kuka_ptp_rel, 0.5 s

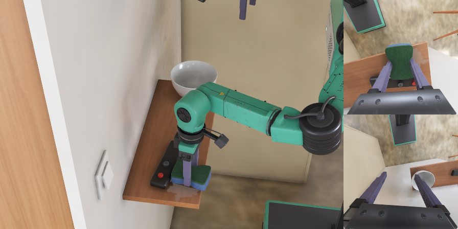R joints 116 46 -93 104 -69 101 -105, 361 -106 1204, 0 0 -100, 27 96 0, 80. L joints 51 68 -59 99 75 -86 17, 463 365 970, 0 0 -100, 18 98 0, 47. Torso joints 864. Camera 331 1321 2027, 14 -74 -66, -99 -17 -2

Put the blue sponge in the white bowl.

R: PTP_REL {A1 0.00, A2 0.06, A3 0.02, A4 0.05, A5 0.00, A6 0.00, A7 -0.02}
L: PTP_REL {A1 1.96, A2 -1.63, A3 1.36, A4 -13.94, A5 0.89, A6 -0.12, A7 -12.65}
L: GRIP(45.9)
